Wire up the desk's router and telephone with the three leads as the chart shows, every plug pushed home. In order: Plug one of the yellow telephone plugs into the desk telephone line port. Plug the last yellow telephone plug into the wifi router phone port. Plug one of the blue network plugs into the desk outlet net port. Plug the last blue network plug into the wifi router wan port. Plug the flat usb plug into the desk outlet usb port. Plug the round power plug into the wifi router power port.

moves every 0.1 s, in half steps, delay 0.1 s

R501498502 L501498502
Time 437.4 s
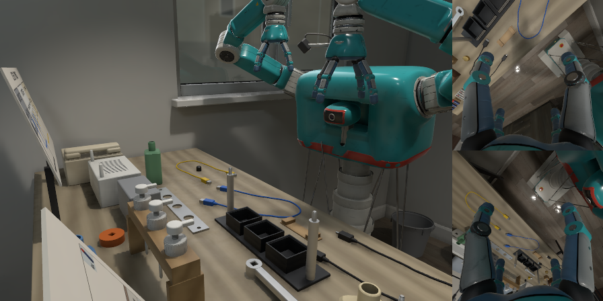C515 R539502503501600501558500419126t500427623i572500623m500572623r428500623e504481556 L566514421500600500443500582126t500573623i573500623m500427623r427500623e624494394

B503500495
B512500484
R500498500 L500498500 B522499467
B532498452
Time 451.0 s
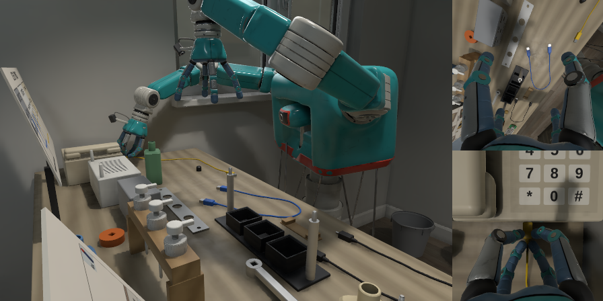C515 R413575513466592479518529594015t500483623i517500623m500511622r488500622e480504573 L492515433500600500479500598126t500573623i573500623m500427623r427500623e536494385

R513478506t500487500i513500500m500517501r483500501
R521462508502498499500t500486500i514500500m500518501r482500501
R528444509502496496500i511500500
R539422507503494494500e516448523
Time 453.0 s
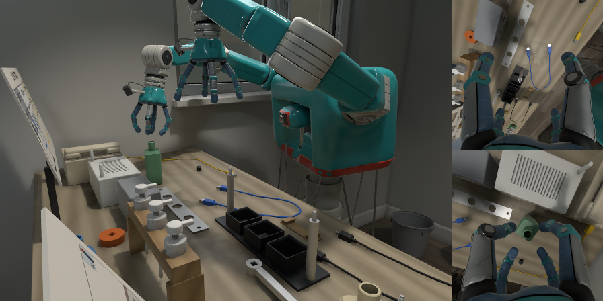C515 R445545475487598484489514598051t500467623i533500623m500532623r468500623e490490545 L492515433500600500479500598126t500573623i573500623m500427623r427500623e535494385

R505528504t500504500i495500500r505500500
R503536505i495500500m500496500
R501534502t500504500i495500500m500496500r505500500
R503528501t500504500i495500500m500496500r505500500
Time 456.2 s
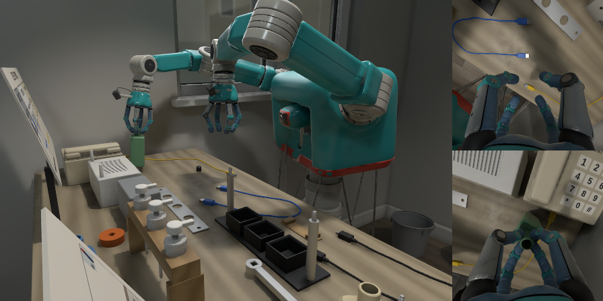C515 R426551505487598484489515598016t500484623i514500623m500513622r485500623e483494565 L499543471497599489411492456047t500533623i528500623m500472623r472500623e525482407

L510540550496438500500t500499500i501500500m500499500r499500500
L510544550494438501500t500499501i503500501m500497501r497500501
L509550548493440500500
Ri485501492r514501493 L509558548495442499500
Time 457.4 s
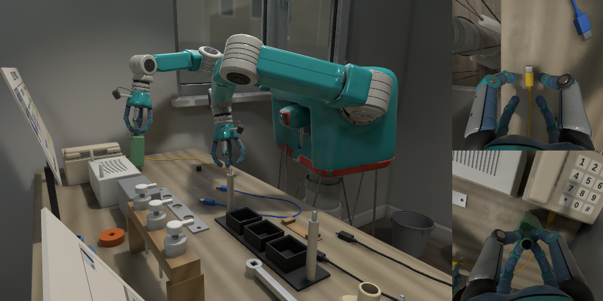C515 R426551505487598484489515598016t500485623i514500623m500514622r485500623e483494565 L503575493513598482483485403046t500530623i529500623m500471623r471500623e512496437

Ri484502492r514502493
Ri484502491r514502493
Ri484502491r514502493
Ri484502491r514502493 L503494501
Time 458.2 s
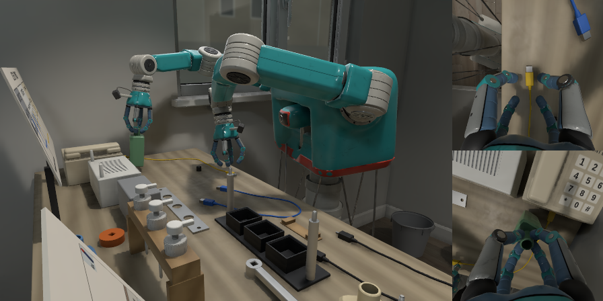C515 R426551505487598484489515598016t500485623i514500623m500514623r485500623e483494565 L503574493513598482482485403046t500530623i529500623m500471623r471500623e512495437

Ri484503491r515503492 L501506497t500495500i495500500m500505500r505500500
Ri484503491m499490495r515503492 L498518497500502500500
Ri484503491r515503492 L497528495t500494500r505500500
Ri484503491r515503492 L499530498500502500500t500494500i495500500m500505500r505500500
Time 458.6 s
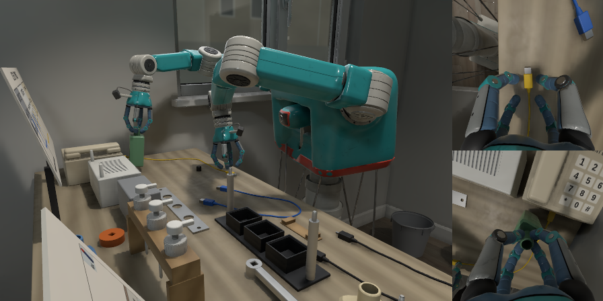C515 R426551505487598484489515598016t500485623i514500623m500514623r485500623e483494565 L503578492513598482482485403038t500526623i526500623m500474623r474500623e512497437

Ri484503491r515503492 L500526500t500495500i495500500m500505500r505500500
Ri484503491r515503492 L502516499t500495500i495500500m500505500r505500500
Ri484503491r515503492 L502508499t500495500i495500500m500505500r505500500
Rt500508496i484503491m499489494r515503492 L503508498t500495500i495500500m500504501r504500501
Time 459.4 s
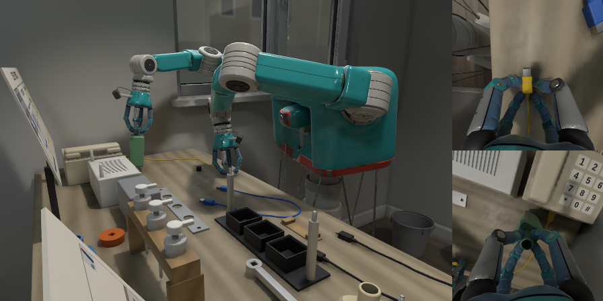C515 R426551505487598484489515598016t500485623i514500623m500514623r485500623e483494565 L502582493512598483481485403020t500519624i520500624m500485622r486500622e511500437

Ri484503491m499490495r515503492 Lt500498500i497500499m500499501r499500501
Ri484503491m499490495r515503492 Lt500494498i492500497m500503499r503500499
Ri484503491m499490495r515503492 Lt500491496i487500494m500507496r507500496
Ri484503491m499490495r515503492 L505494497499502498500t500490495i485500493m500510495r510500495
Ri484503491m499490495r515504492 L504466500499506498500t500491496
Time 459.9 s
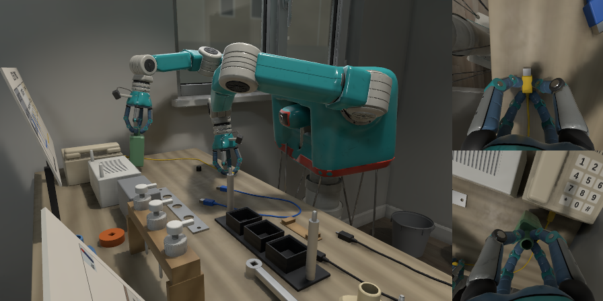C515 R426551505487598484489515598016t500485623i514500623m500514623r485500623e483494565 L503583492513598482480485403016t500517623i518500623m500487621r488500621e511500437

Ri484504491m499490495r515504492 L502430503500510500500t500493497i489500496m500507497r507500497
R503496501i484504491m499490495r515504492 L503404505498514501500t500495498i492500497m500505498r505500498
Ri484504491m499490495r515504492 L502392508498516501500
Ri484504491m499490495r515504492 L500390507500518500500i491500496
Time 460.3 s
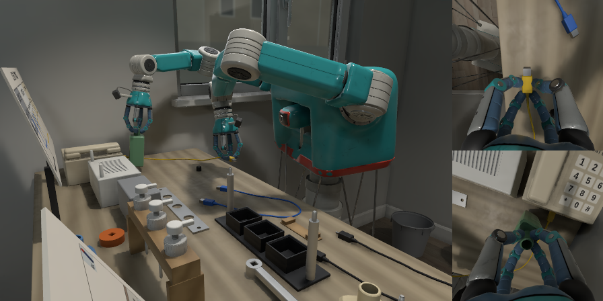C515 R426551505487598484489515598016t500485623i514500623m500514623r485500623e483494565 L503567493511598481472484405016t500517623i518500623m500487622r488500622e513493437

Ri484504491m499489495r515504492 L493396504500524500500
Ri484504491m499489495r515504492 L482404501500532500500
Ri484504491m499489495r515504492 L468418498500540500500
Ri484504491m499489495r515504492 L458438495500548500500
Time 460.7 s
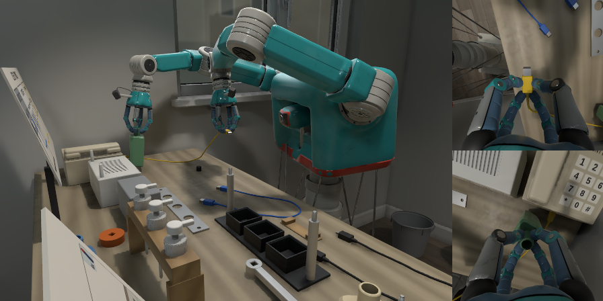C515 R426551505487598484489515598016t500485623i514500623m500514623r485500623e483494565 L500545494507598479453485413016t500517623i518500623m500487622r488500622e517482436

Ri484504491m499489494r515504492 L451460492500552500500
Ri484504491m499489494r515504492 L446476490500552500500
Ri484504491m499489494r515504492 L442486488500552500500
Ri484504491m499489495r515504492 L443494485501554502500
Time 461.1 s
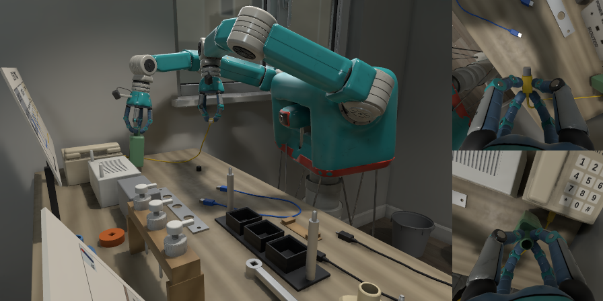C515 R426551505487598484489515598016t500484623i514500623m500514623r485500623e483494565 L488538492499598478424485437016t500517623i518500623m500487622r488500622e517481436

Ri484504491m499489495r515504492 L441502486499554503500
Ri484504491m499489495r515504492 L441510486498552501500
Ri484504491m499489494r515504491 L440516484500552500500
Rt500507497i484504491m499489494r515504492 L436522482501552502500
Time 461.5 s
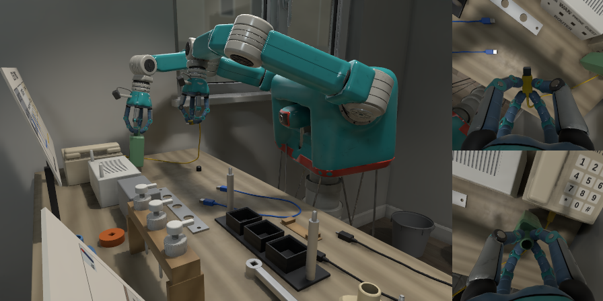C515 R426551505487598484489515598016t500485623i514500623m500514623r485500623e483494565 L472540488490598481404485477016t500517623i518500623m500487622r488500622e515487435

Ri484504491m499489494r515505492 L436534482501550502500
Ri484503491m499489494r515505492 L438548481500546500500
Rt500508496i484503491m499489495r515505492 L440562480500540500500
Ri484503491m499490495r515505492 L446574478501530502500t500494497m500506496r506500496
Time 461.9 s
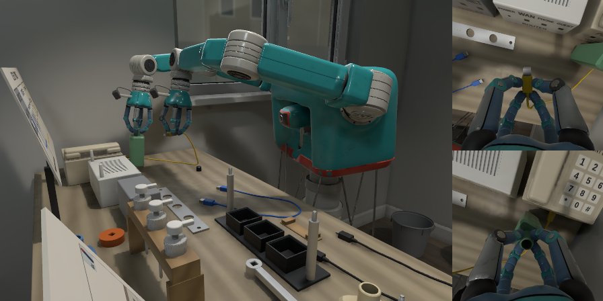C515 R426551505487598484489515598016t500484623i514500623m500513623r485500623e483494565 L460548484485598485401486507016t500517623i518500623m500487622r488500622e513493434

Ri484503491m499490495r515505492 L453586479499522503500
Ri484503491m499489494r515505492 L458590480499516503500t500493497i490500496m500508496r507500496
Ri484503491m499489494r515505492 L464580482501512502500t500494497i491500496m500506497r506500497
Ri484503491m499489494r515505492 L474558487501508502500t500493497i490501496m500507497r507500497
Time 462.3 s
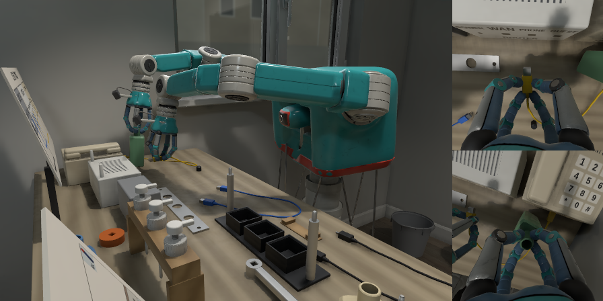C515 R426551505487598484489515598016t500484623i514500623m500513623r485500623e483494565 L449568479482598488404485523016t500517623i518500623m500488621r488500621e510506435

Ri484503491m499489494r515505492 L486534492500504500500t500494497i491501496m500506497r506501497
Ri484503491m499489495r515505492 L496512498t500495498m500505498r505501498
Ri484503491m499489495r515505492
Ri484503491m499489495r515505492 L503496501499500503500
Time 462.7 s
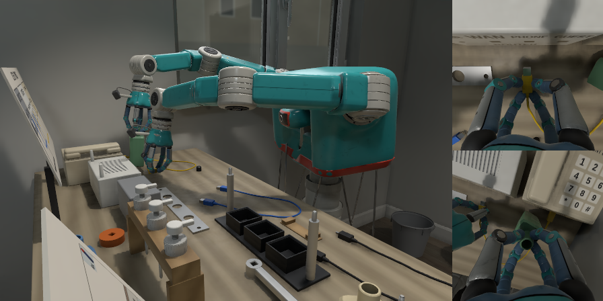C515 R426551505487598484489515598016t500484623i514500623m500513623r485500623e483494565 L446575478482598489404485526016t500517623i518500623m500487621r488500621e509512436

Ri484503491m499489494r515505492
Ri484503491m499489494r515505492
Ri484503491m499489494r515505492 L500496500
Ri484503491m499489494r515505492 L490494494
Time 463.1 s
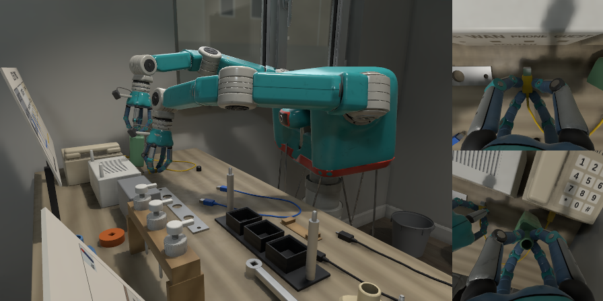C515 R426551505487598484489515598016t500484623i514500623m500513623r485500623e483494565 L446575478481598489405484526016t500517623i518500623m500487621r488500621e509512436

Ri484503491r515505492 L475494489500502500500
Ri484503491m499489495r515505492 L471496487
Ri484503491m499489495r515505492 L473496486500502500500
Ri484503491m499489495r515505492 L479496487
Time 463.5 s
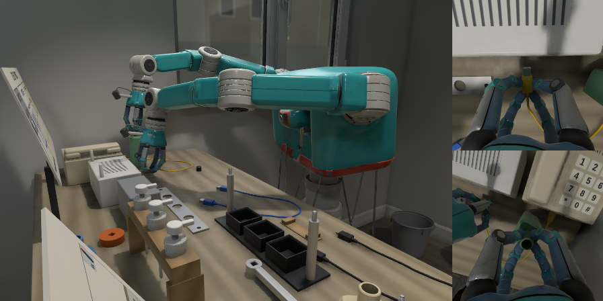C515 R426551505487598484489515598016t500484623i514500623m500513623r485500623e483494565 L440574476481598489405485527016t500517623i518500623m500487621r488500621e509513439

Ri484503491m499489494r515505492 L486496492
Ri484503491m499489494r515505492 L493496495
Ri484503491m499489494r515505492 L495498496i492501497
Ri484503491r515505492 L496498498
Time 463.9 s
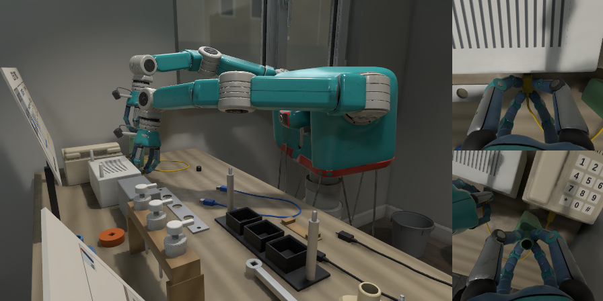C515 R426551505487598484489515598016t500484623i514500623m500513623r485500623e483494565 L437574474481598489405485527016t500517623i518500623m500487621r488500621e509515442

Ri484503491r515505492
Ri484503491r515505492 Lt500493497i490501496m500507497r507501497
Ri484503491r515505492 Li489501495m500508496r508501496
Ri484503491r515505492 Lt500492497i488501495m500509496r509501496
Ri484503491r515505492 L498496497499500503500t500493497i490501495m500507496r508501496
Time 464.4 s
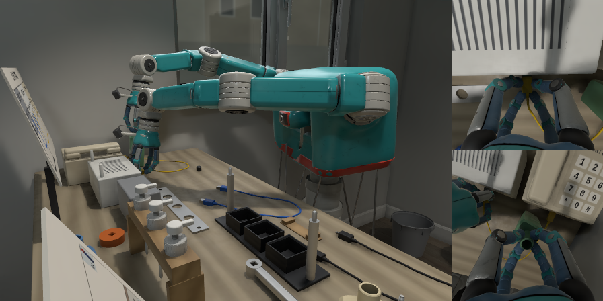C515 R426551505487598484489515598016t500484623i514500623m500513623r485500623e483494565 L437574474481598489405485527016t500517623i518500623m500488621r488500621e509515443

Ri484503491r515505492 L494496494497500506500t500494497i491501496m500507497r507501497
Ri484503491r515505492 L492494493494500510500i491501496m500506497r506501497
Ri484503491r515505492 L492494493492500514500i492501496r506501497
Ri484503491r515505492 L492492493489500518500t500495498i492501497m500505498r505501497
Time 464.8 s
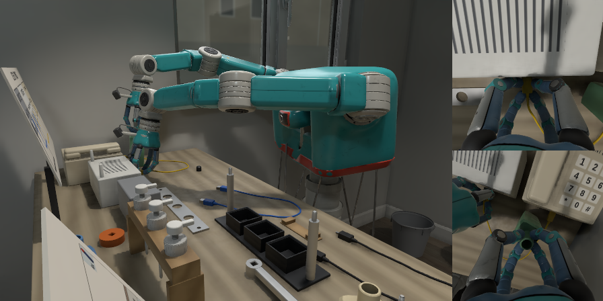C515 R426551505487598484489515598016t500484623i514500623m500513623r485500623e483494565 L436574473476596486406480528016t500517623i518500623m500487621r488500621e509514441

Ri484503491r515505492 L488490491489500520500i492501497r505501497
Ri484503491r515505492 L487488489491500517500i492501497r505501498
Ri484503491r515505492 L484488488495500512500i492501497r505501498
Ri484503491r515505492 L487490489497498506500i492501497r505501498
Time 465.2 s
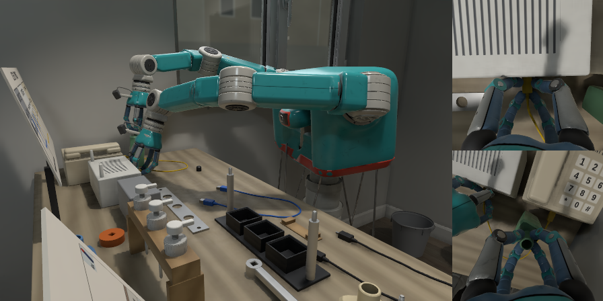C515 R426551505487598484489515598016t500484623i514500623m500513623r485500623e483494565 L435574473467592481408473529017t500517623i519500623m500487621r487500621e509512439

Ri484503491r515505492 L487490489i493501497r506501498
Ri484503491r515505492 L487490489498500504500i493501497r505501498
Ri484503491r515505492 Li492500496m500505498
Ri484503491r515505492 L492492493
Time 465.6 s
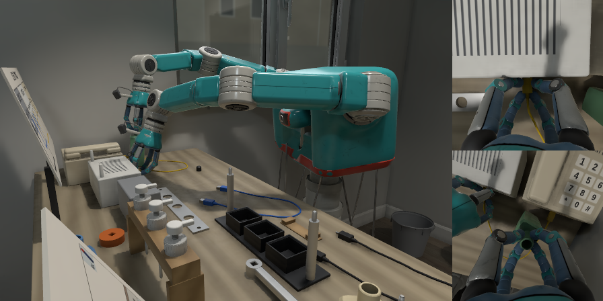C515 R426551505487598484489515598016t500484623i514500623m500513623r485500623e483494565 L435574473466592480408473529017t500517623i518500623m500487622r487500622e509512439

Ri484503491r515505492 L498494497
Ri484503491r515505492 L501494497
Ri484503491r515505492 L504494500
Ri484503491r515505492
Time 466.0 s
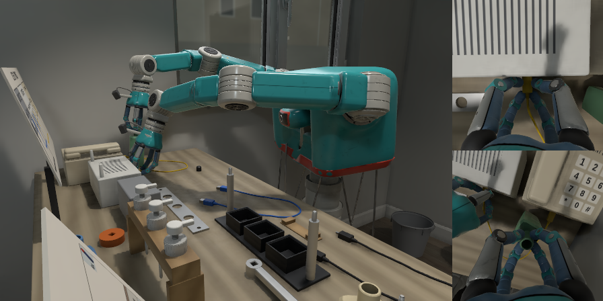C515 R426551505487598484489515598016t500484623i514500623m500513623r485500623e483494565 L435574473465591479409472529017t500517623i518500623m500487622r487500621e509511438

Ri485503491r515505492 L503496501t500496498i493500497m500503499r503500499
Ri485503491r515505492 Li495500498m500502499r502500499
Ri484503491r515505492
Ri484503492m499490495r515505493 Lt500497498i496500498r502500499
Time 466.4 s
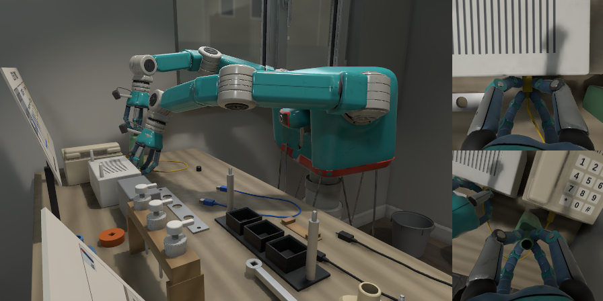C515 R426551505487598484489515598016t500484623i514500623m500513623r485500623e483494565 L435574473465591479409471529017t500517623i518500623m500487622r487500622e509511438

Ri485503492m499490495r515505493 L503496501t500499500i498500500m500501500r501500500
Ri485503492m499489495r515505493 L504494502t500501500i501500500m500499500r499500500
Ri484503492m499489495r515505492 L506492503t500502500i502500500m500498500r498500500
Ri484503492m499489495r515505492 L506492503t500503500i503500500m500497500r497500500
Ri484503491m499489494r515505492 L509488504t500504500i504500500m500494500r494500500
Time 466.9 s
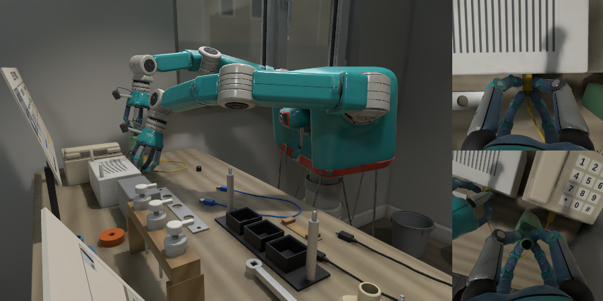C515 R426551505487598484489515598016t500484623i514500623m500514623r485500623e483494565 L436573473465591479409471529021t500519623i520500623m500485622r486500622e509511438

Ri484503491m499489494r515505492 L513482506t500511500i510500500m500487501r486500501
Ri484503491m499489494r515505492 L528468504502504499500t500509500m500487501r487500501
Ri485503492m499489495r515505492 L548458502502510496500r489500501
R507496492500496500500i485503492m499489495r515505492 L570456485503522494500
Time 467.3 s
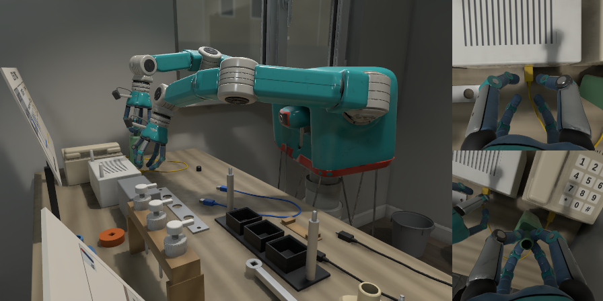C515 R426551505487598484489515598016t500484623i514500623m500513623r485500623e483494565 L440568474465592481409472531041t500528623i528500623m500474623r475500623e510507435

R512496481502492499500i485503492m499489495r515505492 L588462465504534491500
R520496470502490499500i485503491m499489494r515505492 L594476447504542491500
R524494463503488498500i485503491m499489494r515505492 L593488437503548489500m500499500
R526494462503486498500i485503492m499489494r515505492e507496464 L589500430501550490500e554486390
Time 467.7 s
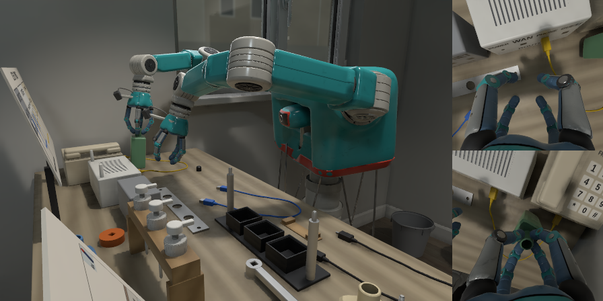C515 R429551499490598485482513598016t500484623i514500623m500513623r485500623e484495561 L461562464467594494422476558045t500529623i530500623m500471623r471500623e518497408

R525496460503484498500i485503492m499490495r515505492 L582506427501550490500
R525496460503484498500i485503492r515505492 L581508425501550490500
R525498460503486498500i485503492m499489495r515505492 L579512426499548491500
R524500463502488499500i485503492r515505492 L578522427499544491500
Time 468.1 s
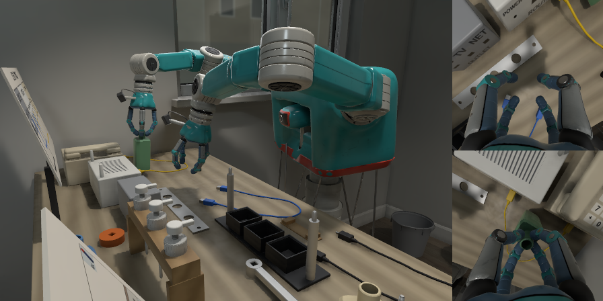C515 R434551491493599486472511595016t500484623i514500623m500513623r485500623e485495555 L477564450472596504444480580046t500529623i530500623m500471623r471500623e529497391

R524504465502488499500i485503492r515505492 L576534428497540490500
R520508470503490498500i485503492r515505492 L560536440498530492500
R513510479i485504492r515505492 L540532458499516494500
R507512492500498500500i485504492r515505492 L522520478498508497500e518502487
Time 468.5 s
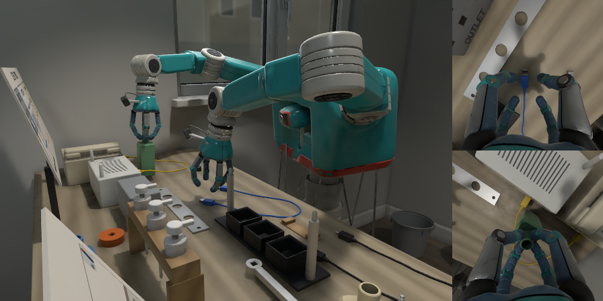C515 R439553483495599488465509593016t500484623i514500623m500514623r485500623e487497546 L492572435480597509466484593046t500529623i530500623m500470623r471500623e546501374

R503512501i485504492r515505492
R501510502i485504492r515505492 L500498500500500500500
R500506500i485504492r515505492 L500496500
Ri485504492r515505492
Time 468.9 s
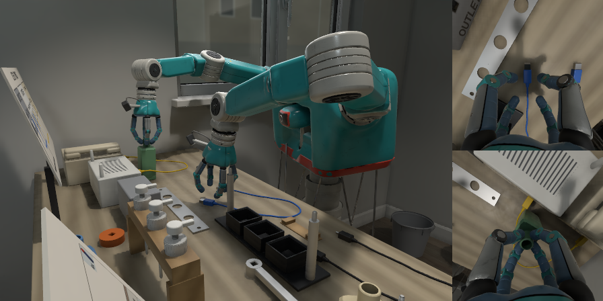C515 R439556483495599488465510593016t500484623i514500623m500514623r485500623e486499547 L493573434480598509467485593046t500529623i530500623m500470623r471500623e546500374

Ri485504492r515505492
Ri485504492r515505492
Ri485504492r515505492
Ri485504492r515505492 L503500501t500497500i497500500m500502500r502500500
Ri485504492r515505492 L501514502t500495500i495500500m500504500r504500500
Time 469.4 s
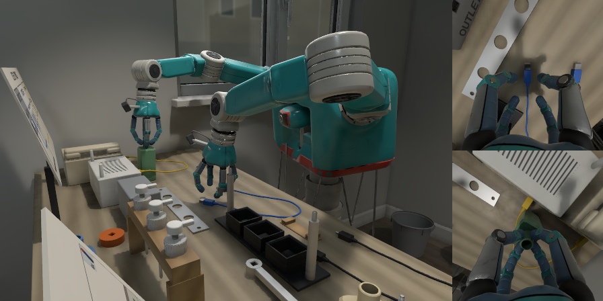C515 R439556483495599488465510593016t500484623i514500623m500514623r485500623e486499547 L493573434480598509467485593046t500529623i530500623m500470623r471500623e546500374

Ri485504492r515505492 L502530503t500495500i495500500
Ri485504492r515505492 L502536503t500495500i495500500m500504500r504500500
Ri485504492r515505492 L501532502t500495500i495500500m500504500r504500500
Ri485504492r515505492 L501522502t500495500i495500500m500504500r504500500
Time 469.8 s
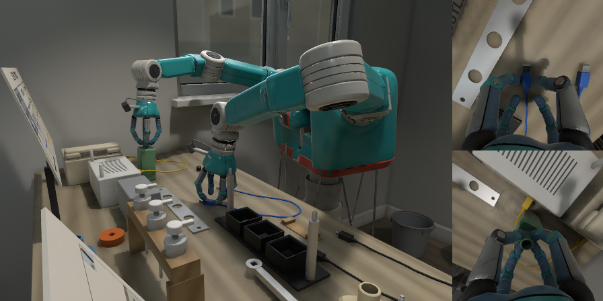C515 R439556483495599488465510593016t500484623i514500623m500514623r485500623e486499547 L493580434481598509467485593036t500523623i525500623m500474623r475500623e545503374

Ri485504493r515505492 L501512502t500495500i495500500m500504500r504500500
Ri485504493r515505492 L503506501t500495500i494500500m500504500r504500500
Ri485504492r515504492 L502508499t500495500i494500500m500504501r504500501
Ri485504492r515504492 L502508499t500500499i499500500m500503501r504500501
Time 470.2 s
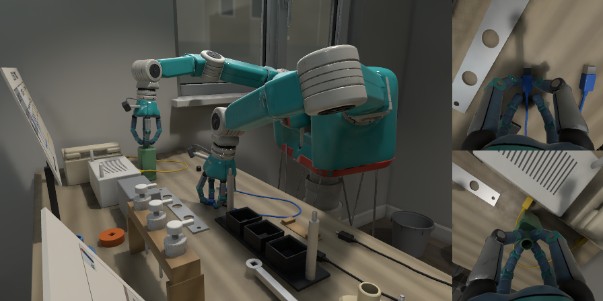C515 R439556483495599488465510593016t500484623i514500623m500514623r485500623e486499547 L493582434480598509467485593025t500518624i520500624m500480622r479500622e544505375

Ri485504492r515504492 L502508499t500500499i500500499m500503501r503500501
Ri485504492r515504492 Lm500503501r504500501
Ri485504492r515504492 Lm500503501r504500501
Rt499508496i485504492r515504492 Lm500503501r503500501
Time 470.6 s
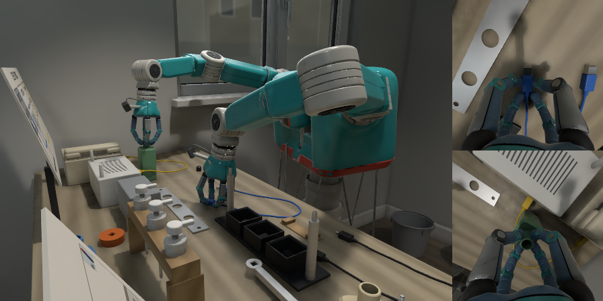C515 R439556483495599488465510593016t500484623i514500623m500514623r485500623e486499547 L493582434480598509467485593021t500519623i520500623m500485622r485500622e544505375

Rt499508496i485504492r515504492 Lm500503501r504500501
Rt499507496i487503493m500490495r513503493 Lm500498501r504500501
R500498500t500503499i494502498m500496498r506502498 L502486499500498500500i497500499m500501500r501500500
R500500500t500499500i501500500m500501500r499500500 L500458500500496500500t500495498i491500497m500505497r505500497
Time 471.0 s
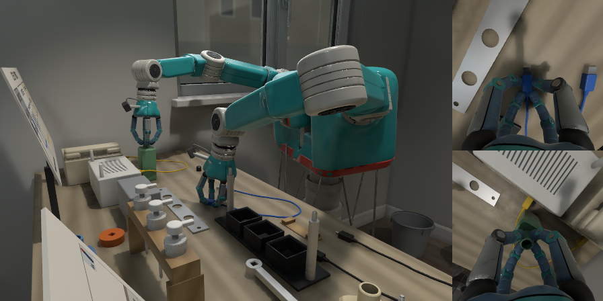C515 R439556483495599488465510593016t500484623i514500623m500514623r485500623e486499547 L493582434480598509467485593019t500519623i521500623m500486623r489500623e544505375

Rt500498500i502500500m500502500r498500500 L491432505500484500500t500492497i487500495m500512494r509500494
Rt500497500i503500500m500503500r497500500 L484424512500470500500t500494497i490500496m500509495r508500495e493458516
Rt500496500i504500500m500504500r496500500 L472442516500458500500t500494498i491500496m500508497
R503496501t500490500i511500500m500511500r489500500 L464464518500452500500
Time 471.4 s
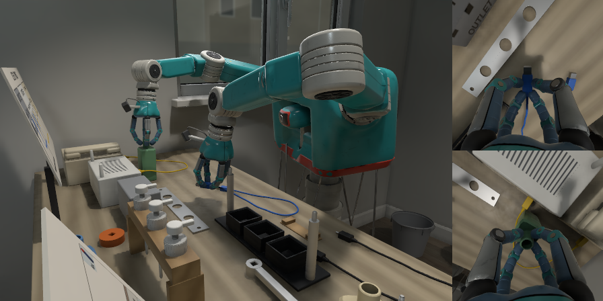C515 R439556483495599488465510593021t500482623i517500623m500516623r483500623e486499547 L490569436479598506452485586016t500517623i518500623m500488622r489500622e544499376

R503490501t500490500i512500500m500513500r488500500 L463482519500448500500
R501482502 L461488520498446501500
R503472501r495500500 L461494520498448501500
R502460499 L458500520498448501500
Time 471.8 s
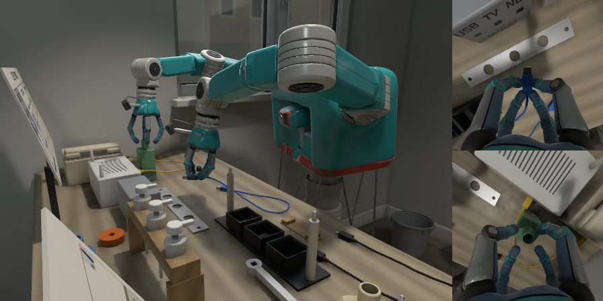C515 R439554483495599488465510593043t500472623i528500624m500528623r472500623e486498547 L481566440479598497422485561016t500517623i518500623m500488622r489500622e536497383

R502452499498500501500 L453514516500450500500
R503450501495502503500 L450526513500452500500
R499450522491508505500e499460542 L456534507498466501500e466518541
R494452545488514507500 L468534500498480501500
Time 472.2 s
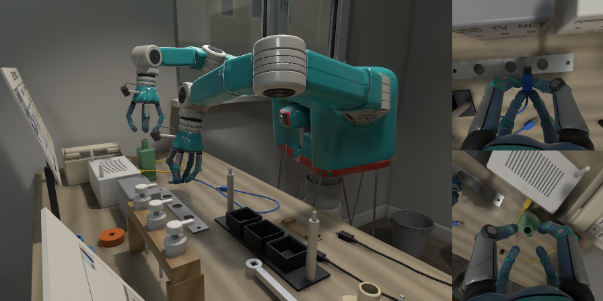C515 R439544484493599485466512593045t500471623i529500624m500529623r471500623e487494548 L471570443481598490405485529016t500517623i518500623m500488622r489500622e526500393

R492462565486518508500 L483520498
R490480575488518507500 L495506499501498502500
R491492579488518507500 L500498500
R491496579490520506500e507484591
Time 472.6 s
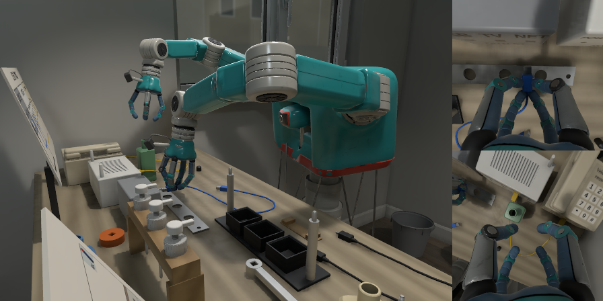C515 R436538500484596476479520596045t500471623i529500624m500529623r471500623e486485572 L467574442482598489404485523016t500517623i518500623m500488622r489500622e523502396

R492496565491516505500e510486568
R494496545494512506500
R496496525
hold
